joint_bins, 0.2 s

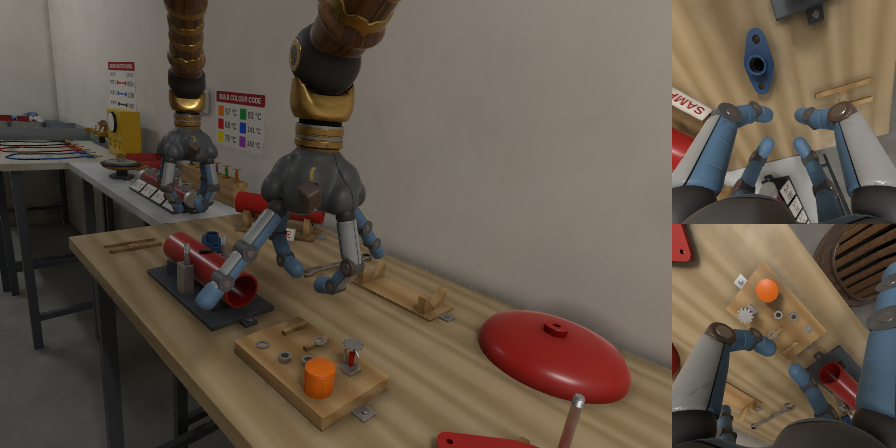R joints 46 72 -131 101 60 -56 -19, 539 -220 1002, -1 0 -100, 0 100 0, 31, tips 0 -28 163, 146 0 158, 0 23 162, -145 0 158. L joints -32 70 127 83 -70 -53 -37, 625 322 973, 0 0 -100, -89 -46 0, 50, tips 0 34 179, 35 0 179, 0 -35 179, -35 0 179. Torso joints 721. Base. Camera 199 -593 1238, 69 67 -29, 71 -69 9

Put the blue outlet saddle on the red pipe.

128 128 128 128 128 128 128 43 128 131 128 129 128 126 128 135 132 125 128 126 124 129 129 129 127 129 133 65 128 128 128 128 128 128 128 128 128 128 128 128 128 128 128 128
